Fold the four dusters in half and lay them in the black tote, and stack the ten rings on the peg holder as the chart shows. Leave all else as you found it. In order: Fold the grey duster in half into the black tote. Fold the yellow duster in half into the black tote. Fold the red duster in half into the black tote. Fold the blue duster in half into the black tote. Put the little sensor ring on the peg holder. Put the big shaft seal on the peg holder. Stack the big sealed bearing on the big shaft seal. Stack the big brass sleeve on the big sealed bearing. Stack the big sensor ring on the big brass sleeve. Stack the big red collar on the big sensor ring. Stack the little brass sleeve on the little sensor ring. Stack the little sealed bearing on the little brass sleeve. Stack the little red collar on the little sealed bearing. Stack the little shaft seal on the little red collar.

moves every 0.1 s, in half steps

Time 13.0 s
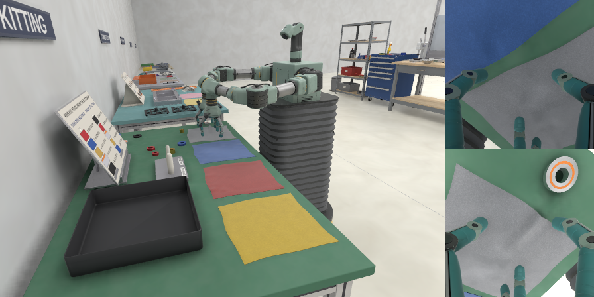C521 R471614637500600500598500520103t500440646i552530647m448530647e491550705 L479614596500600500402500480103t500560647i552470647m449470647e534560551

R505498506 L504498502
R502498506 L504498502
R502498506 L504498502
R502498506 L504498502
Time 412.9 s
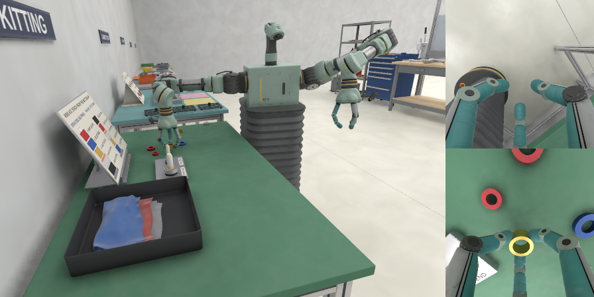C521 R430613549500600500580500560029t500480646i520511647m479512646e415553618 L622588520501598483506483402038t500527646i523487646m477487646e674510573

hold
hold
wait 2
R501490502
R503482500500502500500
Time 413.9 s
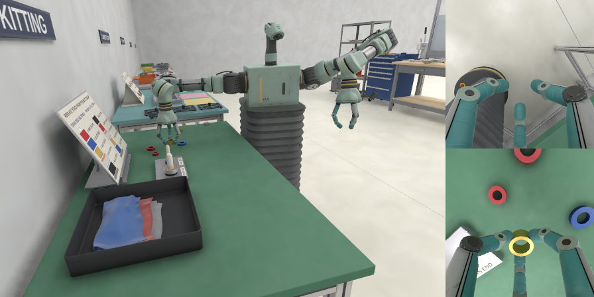C521 R430606547500600500581500558029t500480646i520511647m479512646e415553616 L622588520501598483506483402038t500527646i523487646m477487646e674510573

R508448485500506500500
R507448481498506501500
R507452475500506500500
R508454469500506500500
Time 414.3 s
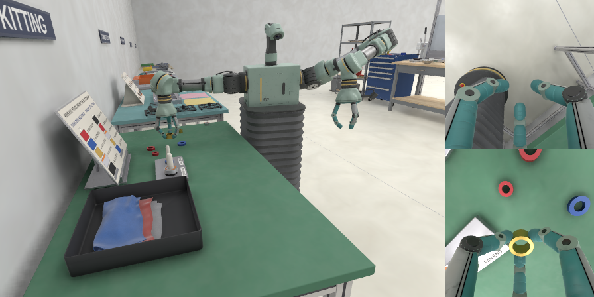C521 R431597543500600500584500555029t500480646i520511647m479512646e415552611 L622588520501598483506483402038t500527646i523487646m477487646e674510573

R509458465500506500500
R511460461500508500500
R510464454500508500500
R511468448498508501500i484493493
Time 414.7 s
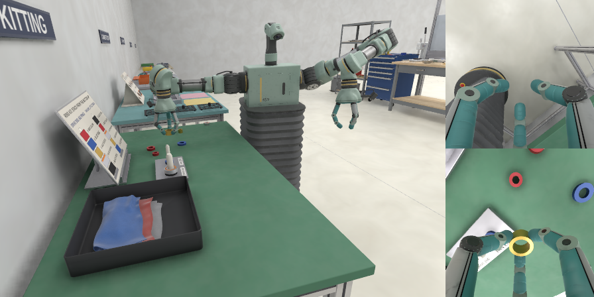C521 R433590535500600500586499551029t500480646i520511647m479512646e416551602 L622588520501598483506483402038t500527646i523487646m477487646e674510573

R511472443498506501500
R514476437500506500500
R515482432500506500500e525486425
R515486426500508500500e528482428
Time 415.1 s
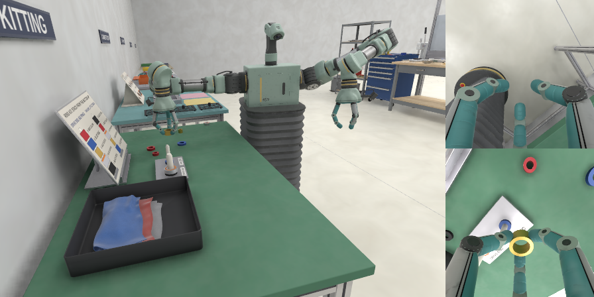C521 R435587522501600500588499547029t500480646i520512647m479512646e420550589 L622588520501598483506483402038t500527646i523487646m477487646e674510573

R515488426498508501500e531484426
R515490426498508501500
R515492429498506501500
R515496429498506501500
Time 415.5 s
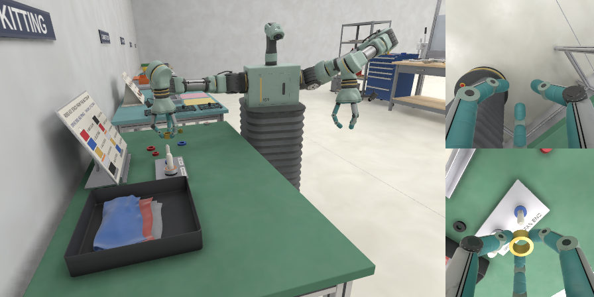C521 R437586508500600500590500543029t500480646i520512647m479512646e425547576 L622588520501598483506483402038t500527646i523487646m477487646e674510573

R515498432498508501500
R516500433498508501500
R516502439500506500500
R514504446500504500500
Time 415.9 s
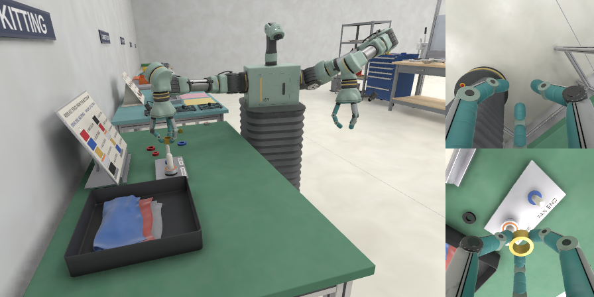C521 R440587495500600501592499539029t500480646i520512647m479512646e433546565 L622588520501598483506483402038t500527646i523487646m477487646e674510573

R510506454498504501500
R508508461498504501500
R506508473
R505506482
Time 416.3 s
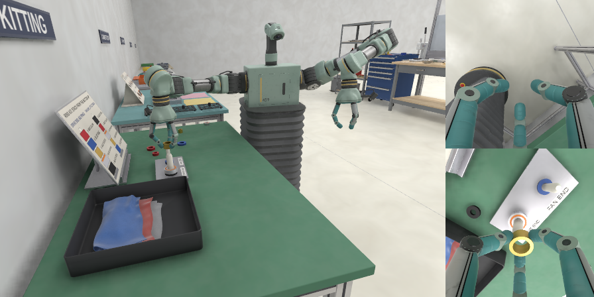C521 R441589488500600501593500537029t500480646i520512647m479512646e439546557 L623588520501598483506483402038t500527646i523487646m477487646e674510573

R502504490
R505502493
hold
hold
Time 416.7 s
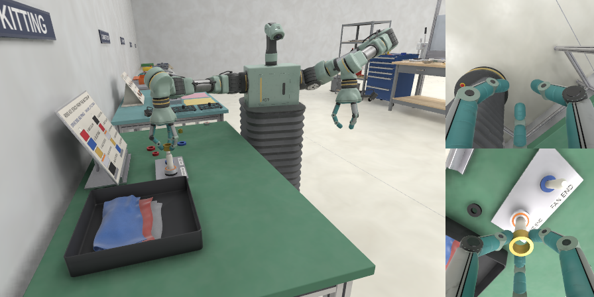C521 R441590487500600500593500537029t500480646i520512647m479512646e440546556 L623588520501598483506483402038t500527646i523487646m477487646e674510573

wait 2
R500498503
hold
R501500502
R503502503
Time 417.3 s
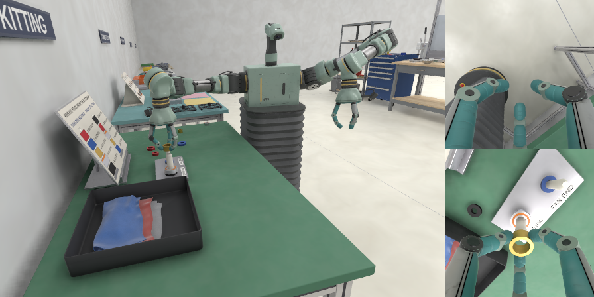C521 R441590486500600500593500537029t500480646i520512647m479512646e440547556 L623588520501598483506483402038t500527646i523487646m477487646e674510573

R503504503
R501506504
R501506504
R500506503
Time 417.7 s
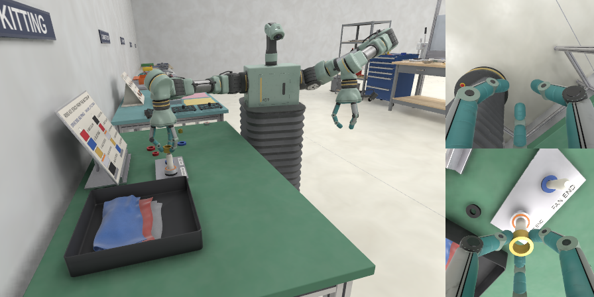C521 R441592487500600500593500537029t500480646i520512647m479512646e440548556 L623588520501598483506483402038t500527646i523487646m477487646e674510573

R501506502
R503506503
R503508503
R501508504
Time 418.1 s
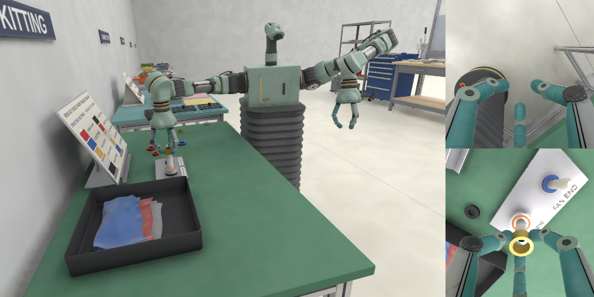C521 R441594487500600500593500537029t500480646i520512647m479512646e440549556 L623588520501598483506483402038t500527646i523487646m477487646e674510573

R501508504m516493493
R503506503
R501506502
R501506502
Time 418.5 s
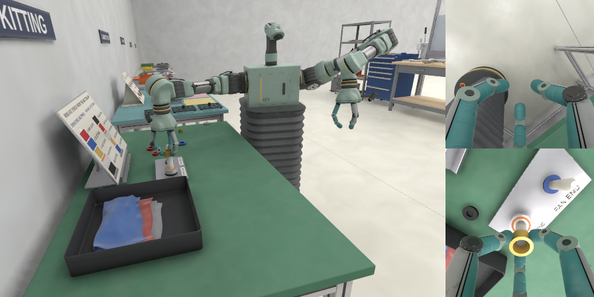C521 R441596487500600500593500537029t500480646i520512647m479512646e439550556 L622588520501598483506483402038t500527646i523487646m477487646e674510573

R503506503
R503508503
R500508503
R500508503
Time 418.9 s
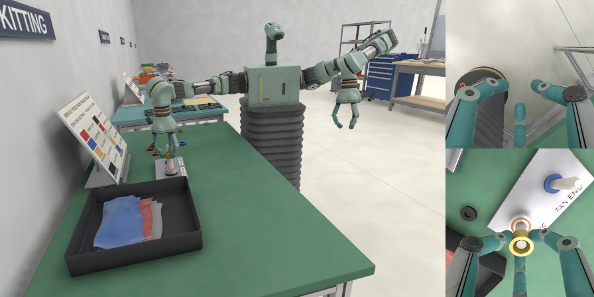C521 R441598486500600500593500537029t500480646i520512647m479513646e439551556 L623588520501598483506483402038t500527646i523487646m477487646e674510573

R501508504
R501508504
R503508503
R501508502
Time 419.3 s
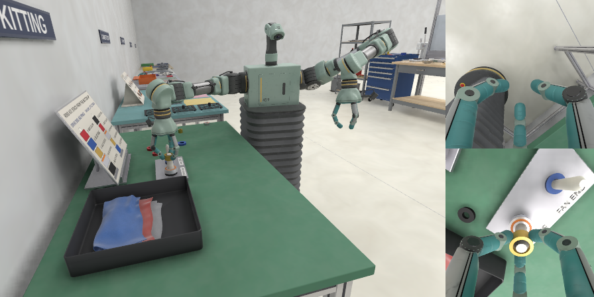C521 R441600487500600500593500537029t500480646i520512647m479513646e439552557 L623588520501598483506483402038t500527646i523487646m477487646e674510573

R501508502
R500508503
R501508504
R501508504
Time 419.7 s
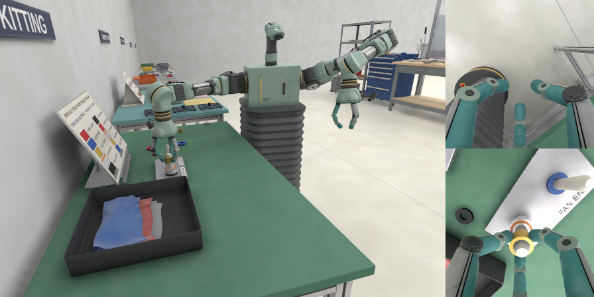C521 R441602487500600500593500537029t500480646i520512647m479513646e439554557 L623588520501598483506483402038t500527646i523487646m477487646e674510573

R501510504
R501510502
R501508502
R501508502
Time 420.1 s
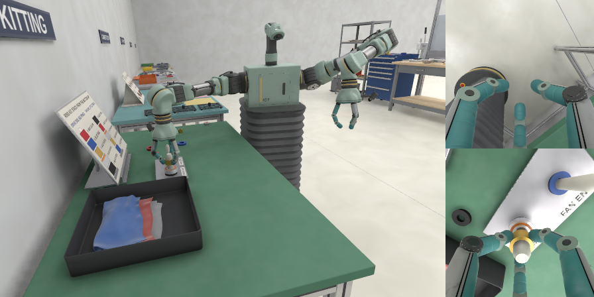C521 R441605486500600500593500537029t500480646i520512647m479513646e439555557 L623588520501598483506483402038t500527646i523487646m477487646e674510573

R501508504
R501508504
R501508504
R500506503
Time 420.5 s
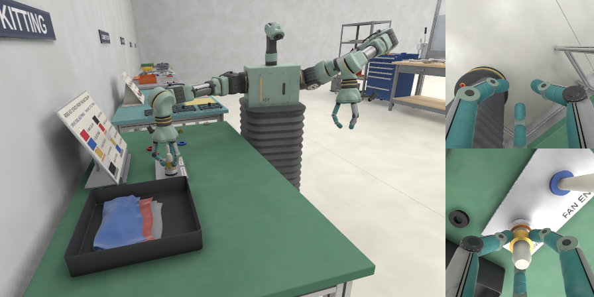C521 R441607487500600500593500537029t500480646i520512647m479513646e439556557 L623588520501598483506483402038t500527646i523487646m477487646e674510573

R501506502
R501506502
R503506503
R501504504
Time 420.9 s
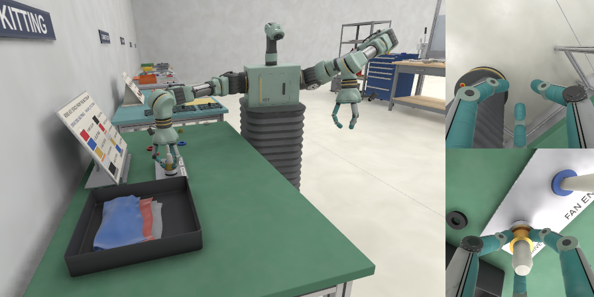C521 R441609486500600500593500537029t500480646i520512647m479513646e439557557 L623588520501598483506483402038t500527646i523487646m477487646e674510573

R501502504
R500502503
hold
R501502502
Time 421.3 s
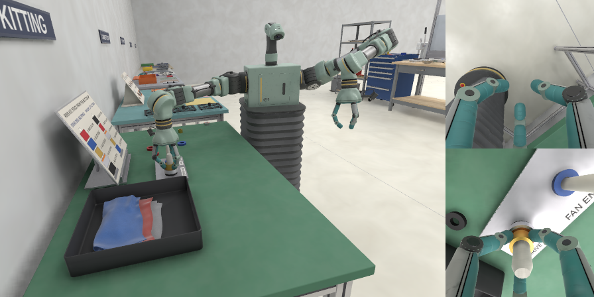C521 R441609487500600500593500537029t500480646i520512647m479513646e439557557 L623588520501598483506483402038t500527646i523487646m477487646e674510573

R501496502
hold
hold
hold
Rt500508497i485491493
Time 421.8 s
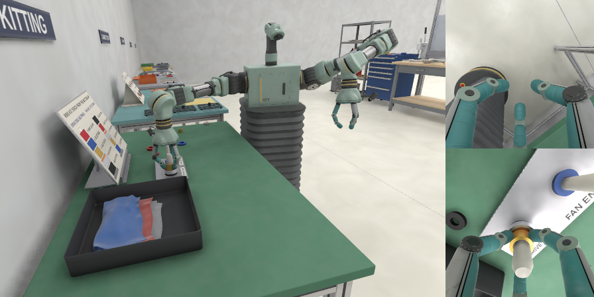C521 R441609486500600500593500537029t500480646i520512647m479513646e439557557 L623588520501599483506483402038t500527646i523487646m477487646e674510573

R501498504
Rt500505498i490494496m511496496
Rt500502499i497499499m503499499
Rt500499500i501501500m499501500
Rt500498500i502502500m498501500
Rt500497500i503502500m497502500
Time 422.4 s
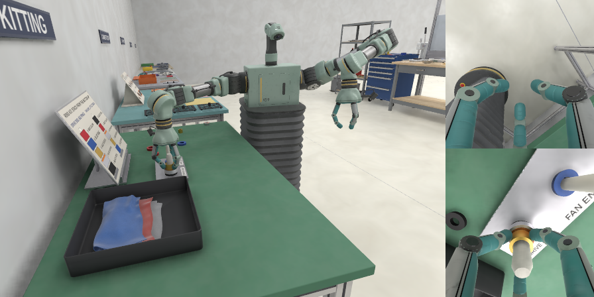C521 R441609487500600500593500537033t500478647i521513647m477514647e439557557 L623588520501598483506483402038t500527646i523487646m477487646e674510573

Rt500493500i504503500m496502500
Rt500485500i511506500m489506500
Rt500485500i511506500
Rm493504500
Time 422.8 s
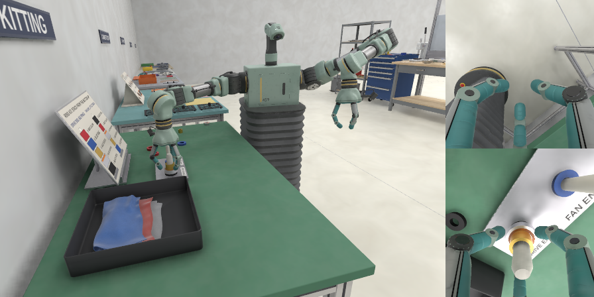C521 R441609487500600500593500537056t500464647i530518647m468519647e439557557 L622588520501598483506483402038t500527646i523487646m477487646e674510573

hold
hold
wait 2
R503494503
R503492503
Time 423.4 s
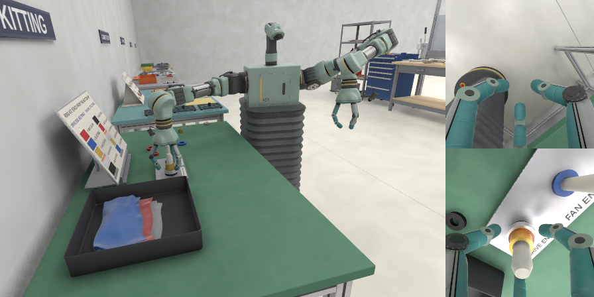C521 R441609487500600500593500537063t500460647i534520647m465520647e439557557 L623588520501598483506483402038t500527646i523487646m477487646e674510573

R501490502
R501488502
R503484503
R503480503
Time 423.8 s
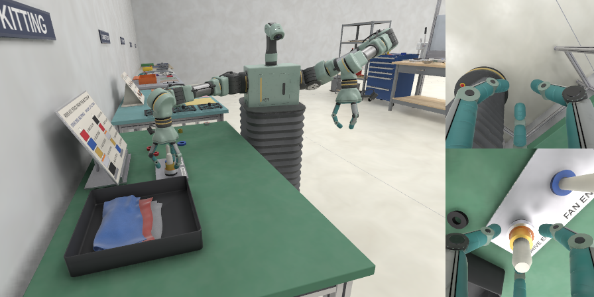C521 R441607487500600500593500537063t500460647i534520647m465520647e439557557 L623588520501598483506483402038t500527646i523487646m477487646e674510573

R501472504
R500466503
R500460503
R503456503
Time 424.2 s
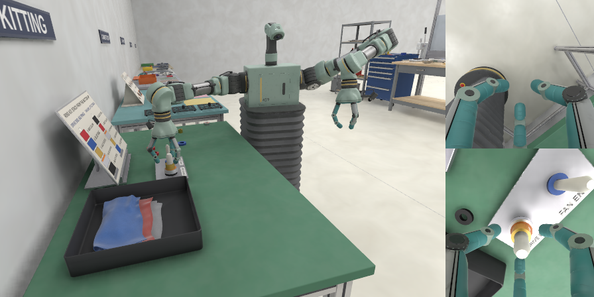C521 R441601487500600500593500537063t500460647i534520647m465520647e439554557 L623588520501598483506483402038t500527646i523487646m477487646e674510573

R504454505
R502454506
R502456509
R501460510
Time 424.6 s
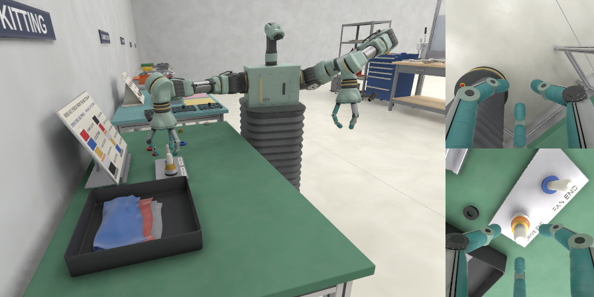C521 R441594487500600500593500537063t500460647i534520647m465520647e439549557 L623588520501598483506483402038t500527646i523487646m477487646e674510573

R501468513
R501476513
R501482510
R501488507
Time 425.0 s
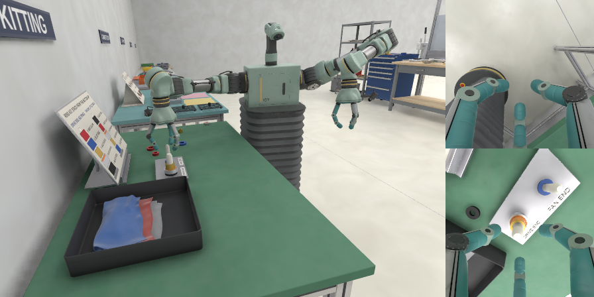C521 R441590489500600500593500537063t500460647i534520647m465520647e438547558 L623588520501598483506483402038t500527646i523487646m477487646e674510573

hold
hold
hold
R502496514
R501494526
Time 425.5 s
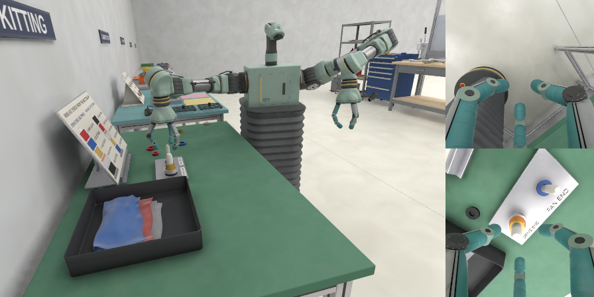C521 R441590490500600500593500537063t500460647i534520647m465520647e438546559 L623588520501599483506483402038t500527646i523487646m477487646e674510573

R499494541500498500500
R498494552
R498494568500496500500
R497494579
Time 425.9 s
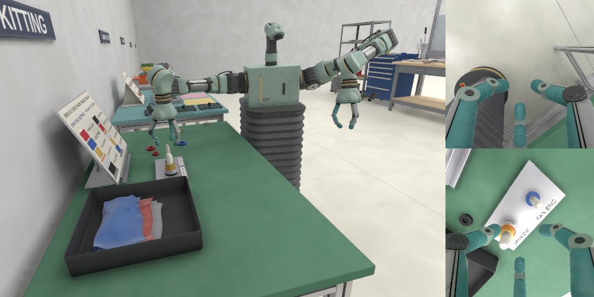C521 R440589500500600500592500539063t500460647i534520647m465520647e431547567 L622588520501599483506483402038t500527646i523487646m477487646e674510573

R497494585500496500500
R497494588
R498494586500496500500
R498494586
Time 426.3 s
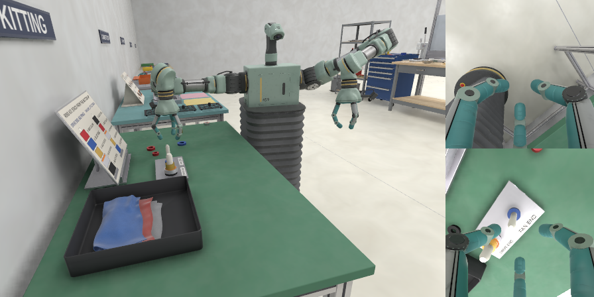C521 R439588516499600499591501541063t500460647i534520647m465520647e423549580 L622588520501598483507483402038t500527646i523487646m477487646e674510573

R498496586502496499500
R498500586
R498504586502496499500
R498506586
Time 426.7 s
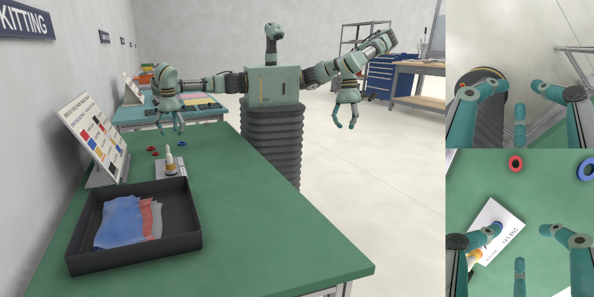C521 R439589532500600499590501543063t500460647i534520647m465520647e418550594 L622588520501599483506483402038t500527646i523487646m477487646e674510573

R501510587
R503514585500498500500
R503516585
R503516585500498500500
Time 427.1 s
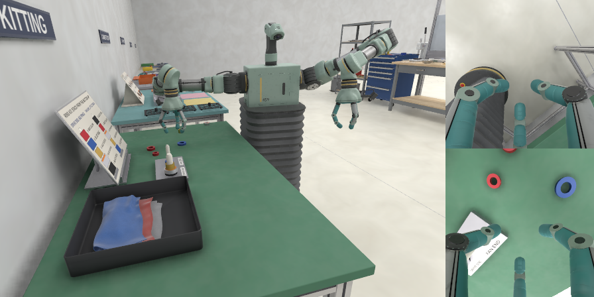C521 R439592547500600499590501544063t500460647i534520647m465520647e415552609 L622588520501599483506483402038t500527646i523487646m477487646e674510573

R503516585502498499500
R501516584
R500516579500498500500
R501518571500498500500e504510568
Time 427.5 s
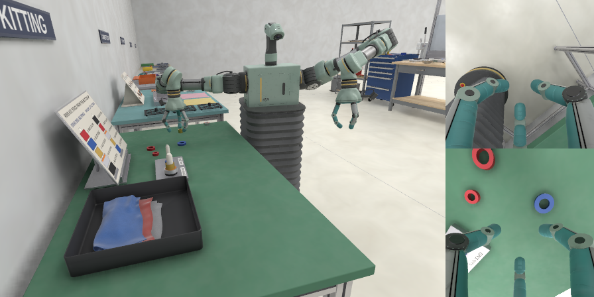C521 R438596562500600499589501545063t500460647i534520647m465520647e415553625 L622588520501598483506483402038t500527646i523487646m477487646e674510573

R503520564e506510561
R502522554e506510553
R501522547e508510546 Le500502497
R500526540
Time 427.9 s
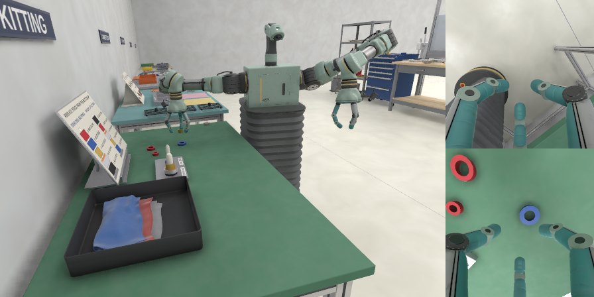C521 R439600572500600500589500545063t500460647i534520647m465520647e416555637 L622588520501598483506483402038t500527646i523487646m477487646e674510573

R502526533
R502526527
R501524523
R500524518
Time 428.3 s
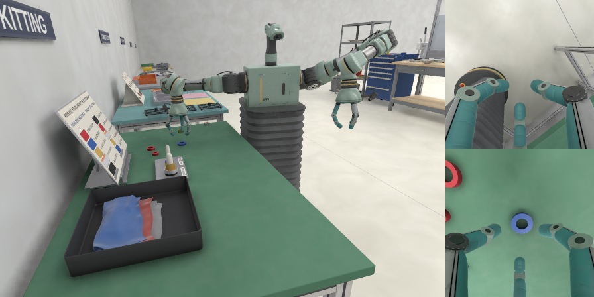C521 R438606577500600500589500545063t500460647i534520647m465520647e418556643 L622588520501598483506483402038t500527646i523487646m477487646e674510573

R501522513
R502518509
R502512506
R501508504
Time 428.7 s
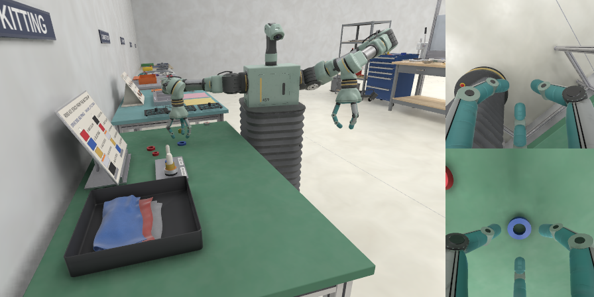C521 R439610578500600500589500545063t500460647i534520647m465520647e419557645 L622588520501598483506483402038t500527646i523487646m477487646e674510573

hold
hold
hold
R501500502
R501502502
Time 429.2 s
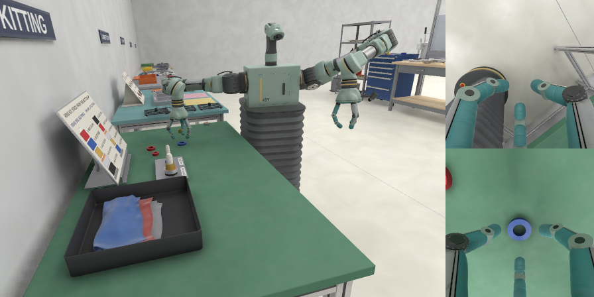C521 R438610578500600500589500545063t500460647i534520647m465520647e419557645 L622588520501598483506483402038t500527646i523487646m477487646e674510573

R501506502
R501508502
R500512503
R498514501
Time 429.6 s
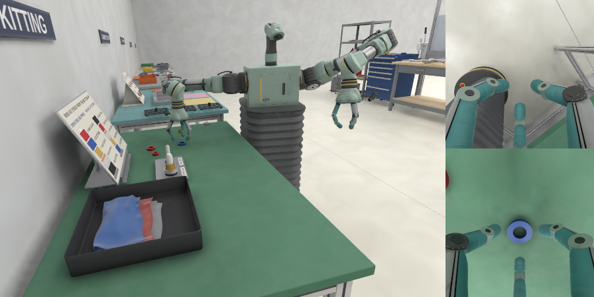C521 R438613578500600500589500545063t500460647i534520647m465520647e419557645 L622588520501598483506483402038t500527646i523487646m477487646e674510573

R498516501
R498516501e500512497
R500516503
R501514502
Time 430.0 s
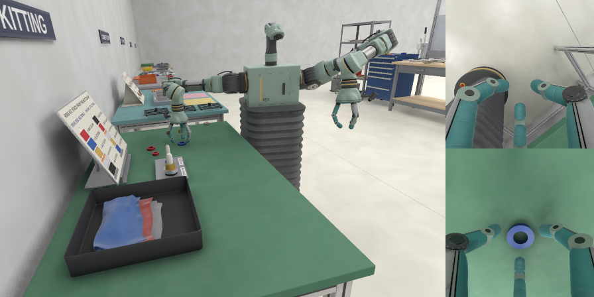C521 R438616578500600500589500545063t500460647i534520647m465520647e419559646 L622588520501598483506483402038t500527646i523487646m477487646e674510573

R501512502
R500508500500498500500
R501506502
R501504502
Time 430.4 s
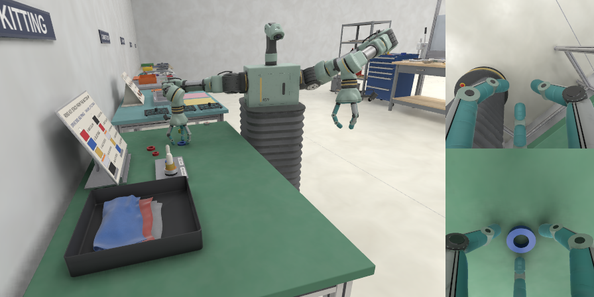C521 R438618578500600500589500546063t500460647i534520647m465520647e419559646 L622588520501598483506483402038t500527646i523487646m477487646e674510573

R503504503
R501502502
R501502502
hold
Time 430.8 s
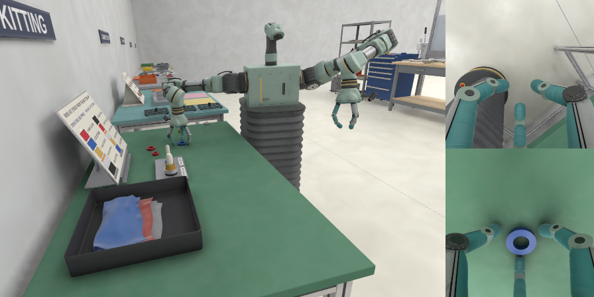C521 R438619578500600500589500546063t500460647i534520647m465520647e419560646 L622588520501598483506483402038t500527646i523487646m477487646e674510573

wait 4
R501500502
hold
Ri501499500
hold
hold
Rt500505500i496497500m504497500
hold
Rt500505500
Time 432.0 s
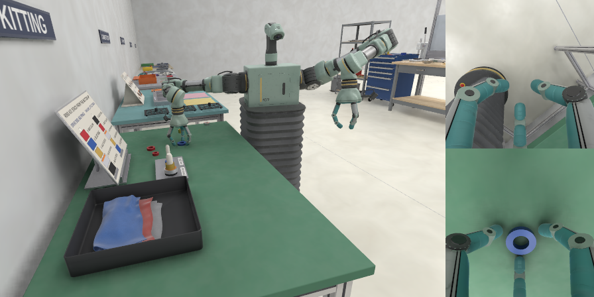C521 R438619578500600500589500546059t500464647i534519647m467519647e419560645 L623588520501598483506483402038t500527646i523487646m477487646e674510573

Rt500505500i495498500m505498500
Rt500505500i495497500m505498500
Rt500505500m505498500
Rt500505500i495497500m504497500
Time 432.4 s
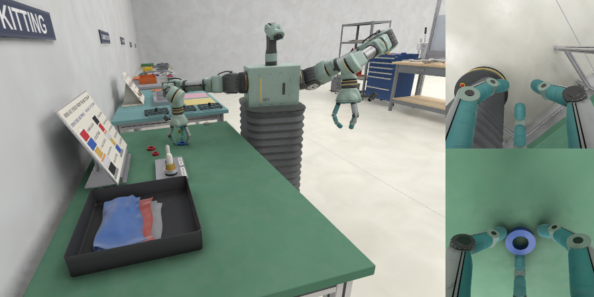C521 R438619578500600501589500546050t500470647i533519647m472516647e419559645 L623588520501598483506483402038t500527646i523487646m477487646e674510573

Rt500505500m504497500
Rt500505500i495497500m505497500
Rt500505500i494497499m505497500
Rt500501500m501500500
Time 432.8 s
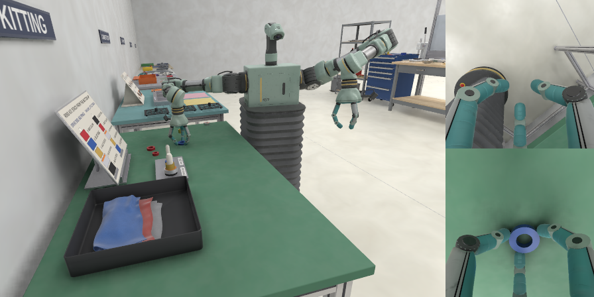C521 R438619578500600501589500546042t500476647i532519647m477513647e419559645 L623588520501598483506483402038t500527646i523487646m477487646e674510573

Rt500499500m499501500
Rt500503499i496497499m504497499
Rt500507497i491495497m509495496
Rt500510496i487492496m513492495
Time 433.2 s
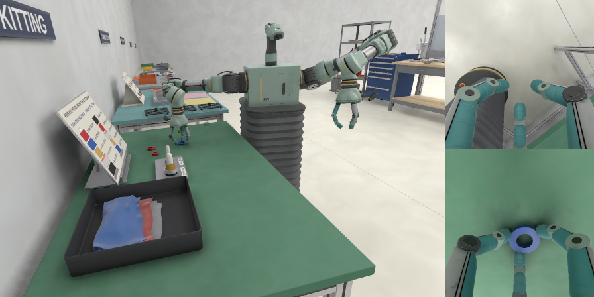C521 R438619578500600501589500546039t500477646i531518647m478513646e419559645 L623588520501598483506483402038t500527646i523487646m477487646e674510573

Rm512493495
Ri487493496
Rm511494496
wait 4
R498498501
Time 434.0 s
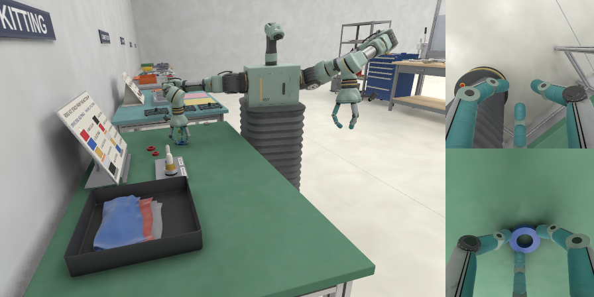C521 R438619578500600500589500546039t500478646i531518646m479512646e419560645 L623588520501598483506483402038t500527646i523487646m477487646e674510573

R498496501
R500494500
R501490502
R503486503m512495495
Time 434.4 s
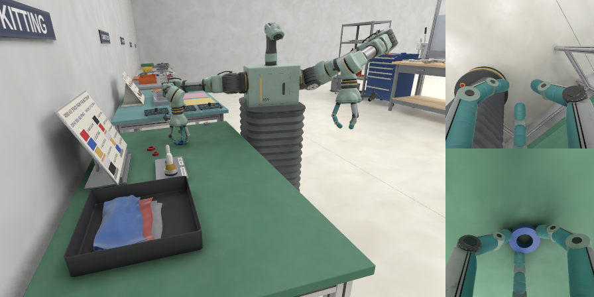C521 R437619577500600500589500546039t500478646i531518646m478512646e419559645 L622588520501599483506483402038t500527646i523487646m477487646e674510573

R503484503
R503482503
R501480502
R501480502
